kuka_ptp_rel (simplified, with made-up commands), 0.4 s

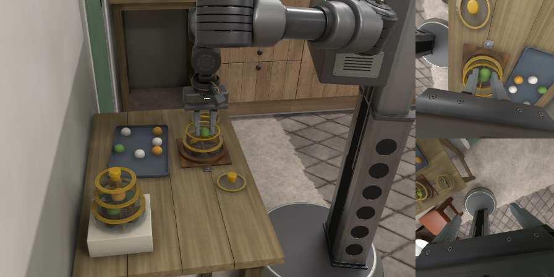R joints 133 28 -92 134 -75 40 -159, 352 -160 333, 0 0 -100, 0 -100 0, 110. L joints 105 38 -116 126 -70 0 99, 426 256 92, 0 0 -100, 97 24 0, 27. Torso joints 725. Base. Camera 349 1200 687, 6 -83 -55, -100 -9 2

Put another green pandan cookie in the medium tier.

R: PTP_REL {A1 0.01, A2 0.01, A3 0.02, A4 0.05, A5 0.02, A6 0.01, A7 0.05}
L: PTP_REL {A1 -3.03, A2 -0.28, A3 -0.68, A4 -1.37, A5 0.94, A6 -2.90, A7 -0.65}
L: GRIP(25.5)
